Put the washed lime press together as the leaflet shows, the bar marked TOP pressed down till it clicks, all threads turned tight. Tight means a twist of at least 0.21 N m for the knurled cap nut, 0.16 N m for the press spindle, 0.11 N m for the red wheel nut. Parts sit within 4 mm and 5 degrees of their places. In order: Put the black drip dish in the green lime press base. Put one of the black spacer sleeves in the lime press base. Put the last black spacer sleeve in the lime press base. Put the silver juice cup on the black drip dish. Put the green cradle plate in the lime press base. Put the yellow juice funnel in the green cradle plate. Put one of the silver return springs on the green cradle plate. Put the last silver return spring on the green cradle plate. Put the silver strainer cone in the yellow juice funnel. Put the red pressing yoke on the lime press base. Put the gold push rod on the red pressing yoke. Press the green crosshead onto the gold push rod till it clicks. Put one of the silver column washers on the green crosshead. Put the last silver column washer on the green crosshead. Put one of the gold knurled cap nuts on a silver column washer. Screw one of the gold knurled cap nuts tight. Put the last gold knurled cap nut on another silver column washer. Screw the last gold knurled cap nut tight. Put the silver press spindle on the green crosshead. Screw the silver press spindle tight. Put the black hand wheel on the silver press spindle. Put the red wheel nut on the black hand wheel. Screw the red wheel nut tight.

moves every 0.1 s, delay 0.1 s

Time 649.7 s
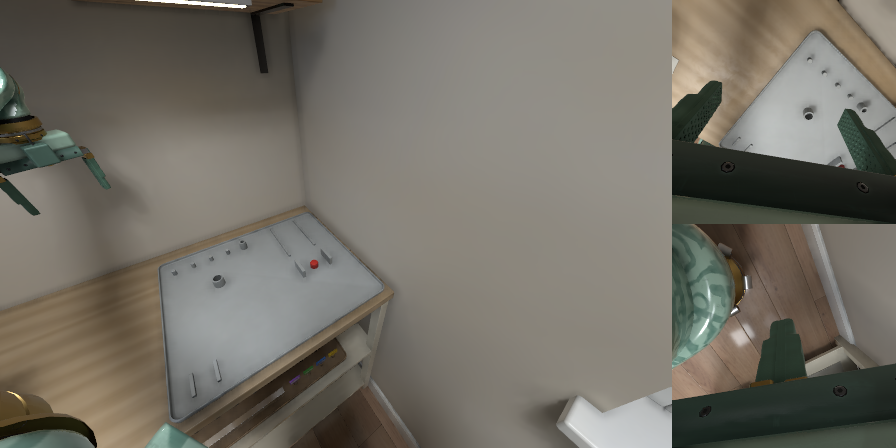C538 R576742227511598517591483537000e566619197 L357565354500600501550499587110e377536290 E520538

L548521506500508499495
L550526507499507499500
L550527507499506499495
L550527507500505499500
L550526507500505499495
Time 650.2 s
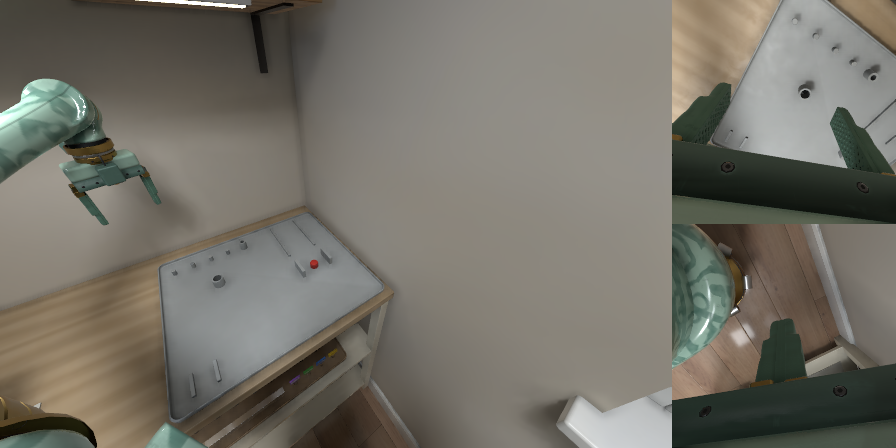C538 R576742227511598517591483537000e566619197 L381577358500600500560500580095e375539288 E520538

L551526508500505499500
L551526508500505499495
L550526508500505499500
L550526508500504500495
L550525509500504500500e518506521
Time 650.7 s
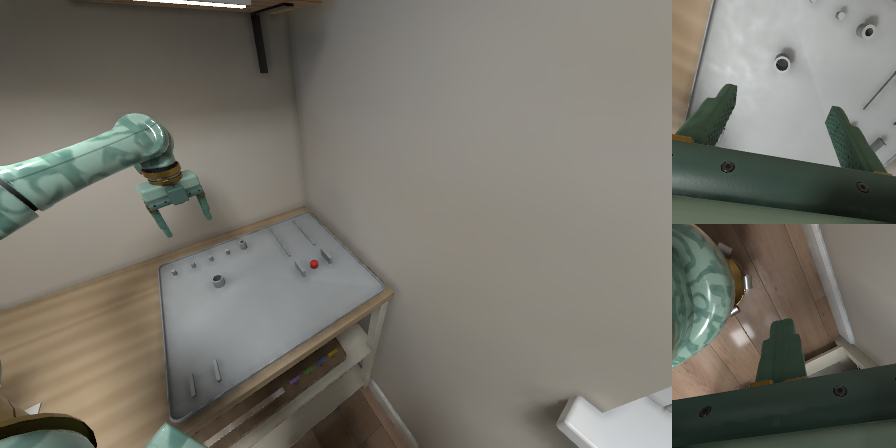C538 R576742227511598517591483537000e566619197 L407591363500600500567500574079e380543295 E520538

L550525509500504499495e521506523
L549524509501504499500
L549525509501504500495
L550525509500504500500
L550525509500504499495
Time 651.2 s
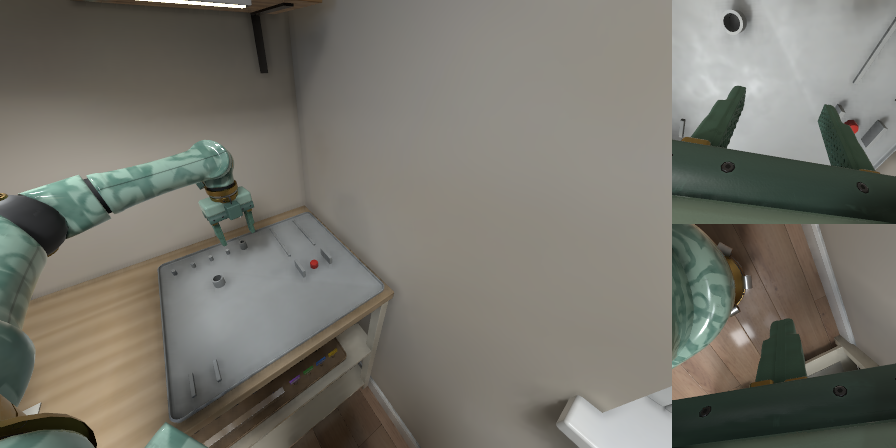C538 R576742227511598517591483537000e566619197 L433604368500600500572500569070e391547307 E520538

L550525510501505499500
L549524510501505500495
L549524510501504500500
L549525510501504500495
L548526510501504500500
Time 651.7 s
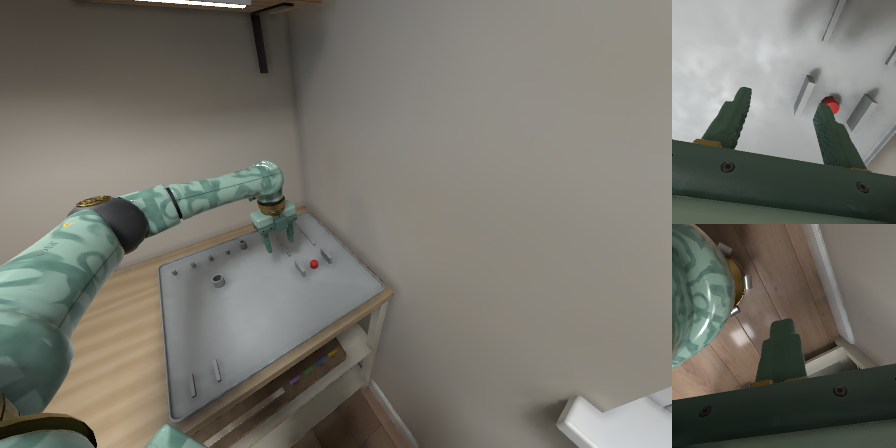C538 R576742227511598517591483537000e565619196 L459617374500600500577500563054e410555318 E520538

L547526510500505500495
L539526508500505500500
L530523507501505499495
L516514504
L505504501501501500497
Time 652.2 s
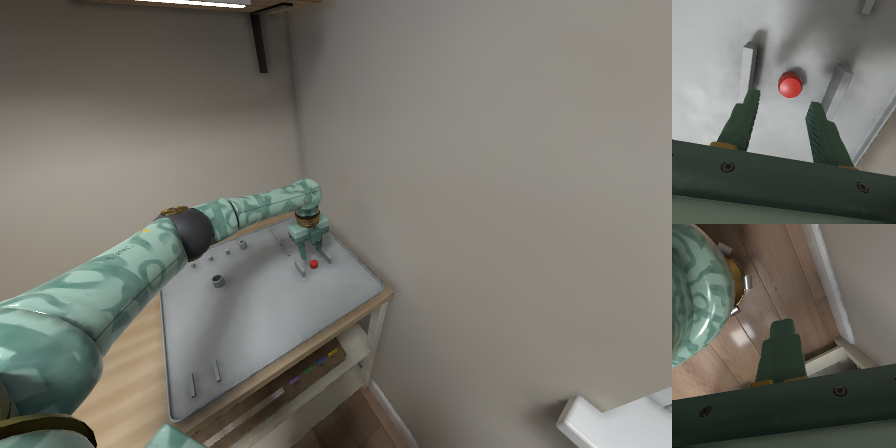C538 R576742227511598517591483537000e565619196 L479630378500600499582500557045e433562323 E520538

L499499501501500500500
hold
L500501500
L499511501
L499521502
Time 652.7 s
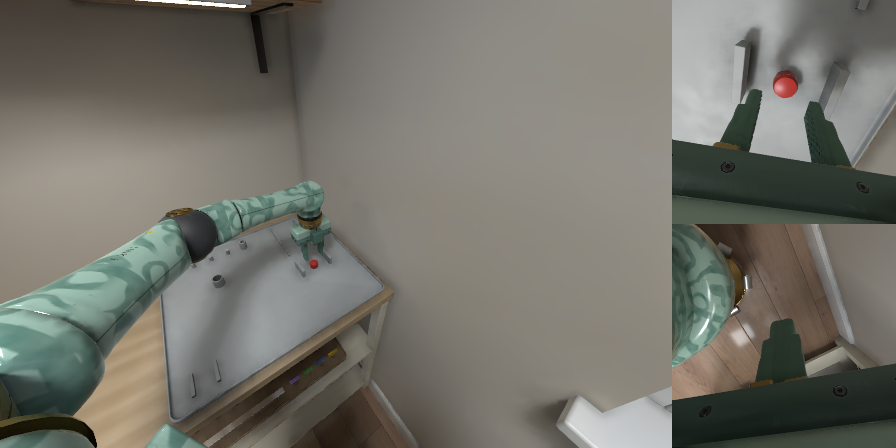C538 R576742227511598517591483537000e565619196 L479631378500600500583500556042e435563323 E520538

L499525502
L500521501
L500516500
L500511500
hold
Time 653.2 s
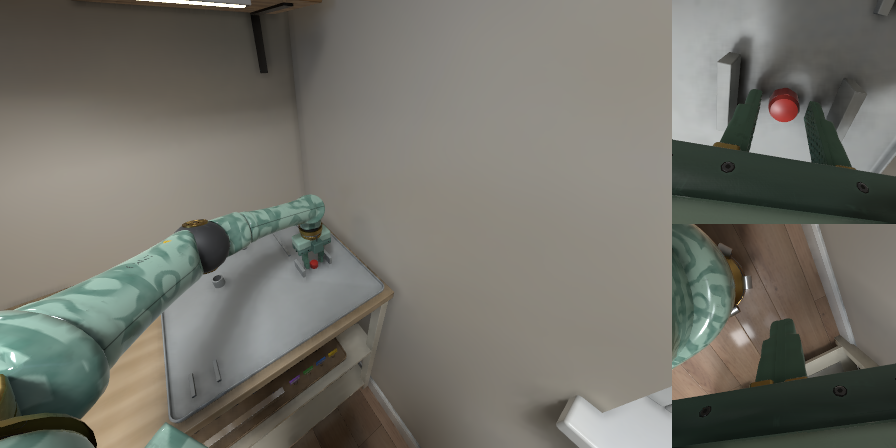C538 R576742227511598517591483537000e565619196 L479642379500600500583500556042e439568321 E520538

hold
hold
L499500499500500500497
hold
L500500500500500500497
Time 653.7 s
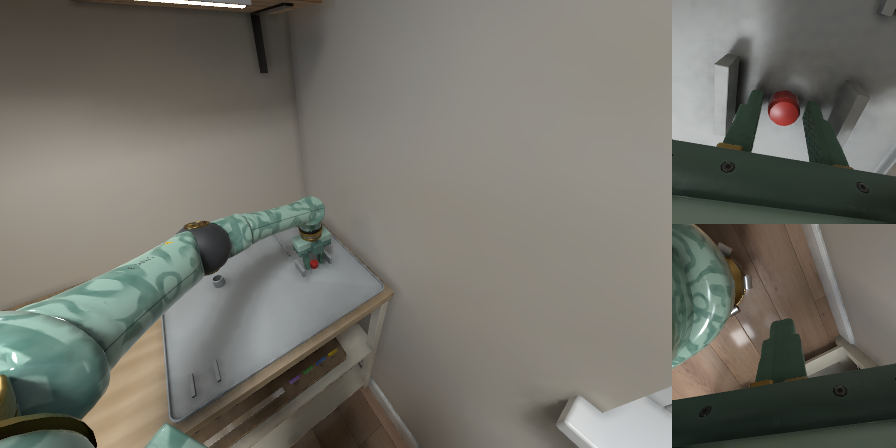C538 R576742227511598517591483537000e565619196 L479643379500600500583500556039e440569321 E520538

L500499500
L500499500500500500497
hold
L500500499500500500497
hold
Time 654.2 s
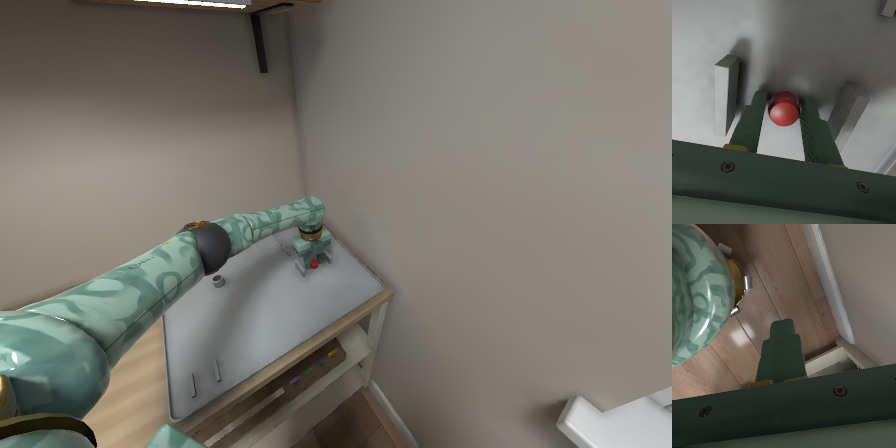C538 R576742227511598517591483537000e565619196 L479643379500600500583500556030e440569321 E520538

L500500500500500500497
L500499500
L500499500500500500497
hold
L500499500
L500495499e497494502
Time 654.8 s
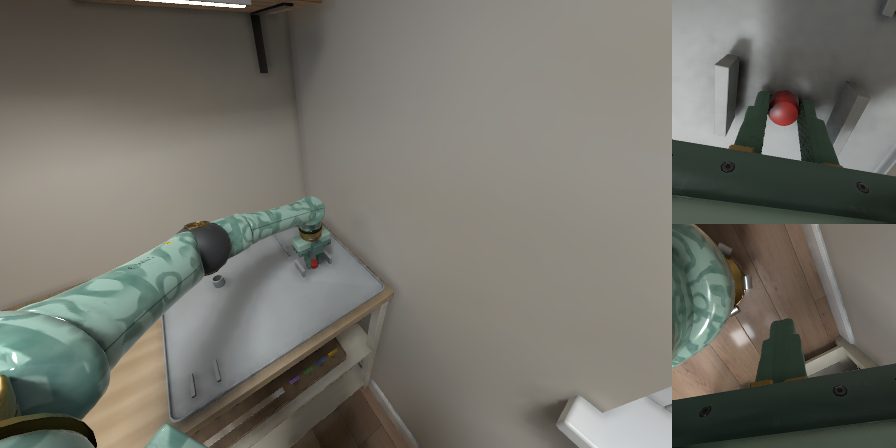C538 R576742227511598517591483537000e565619196 L479643379500600500583500556027e440569321 E520538

L500490499
L500484500
L500482500
L500487500
hold
